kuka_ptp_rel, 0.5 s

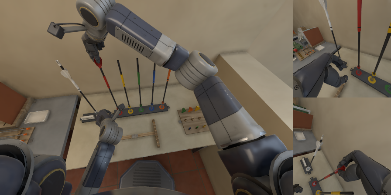R joints -18 94 -61 59 57 -81 31, 504 230 507, 3 7 -100, 75 66 7, 1, tips 15 39 124, 25 52 125, 6 58 125, -10 43 56, -22 42 51. L joints -1 -20 -19 125 -47 -74 89, 386 214 217, 45 -10 -89, -42 -90 -11, 22, tips 16 -28 125, 24 -66 125, 7 -65 126, -10 -40 66, -21 -39 60. Torso joints 636. Base. Camera 106 4 788, 59 2 -81, 4 -100 0

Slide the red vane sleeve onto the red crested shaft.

R: PTP_REL {A1 2.43, A2 -6.29, A3 -3.57, A4 4.80, A5 -3.35, A6 4.39, A7 2.73}
R: GRIP(0.0)
R: SET_thumb({thumb_x 0.5, thumb_y 3.1, thumb_z -2.0})
R: SET_index({index_x -1.0, index_y -2.2, index_z -1.5})
R: SET_middle({middle_x -0.4, middle_y -1.9, middle_z -1.9})
L: PTP_REL {A1 0.00, A2 -0.22, A3 0.11, A4 -0.28, A5 -0.06, A6 0.44, A7 0.28}
L: GRIP(22.8)
SET_torso({t1 2.0})
